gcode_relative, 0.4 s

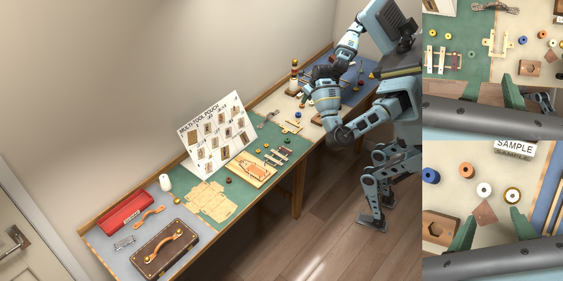R 470 24 889, 33 9 -94, 27 -96 0, 58. L 448 350 1073, 34 -11 -93, -33 -95 0, 33. Base. Camera -64 1762 2213, 46 -56 -68, -83 -55 -11

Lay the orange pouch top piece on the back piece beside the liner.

T1 G91 G1 X-12.5 Y16.6 Z-20.3 A0.2 B0.0 C16.6 S58.1
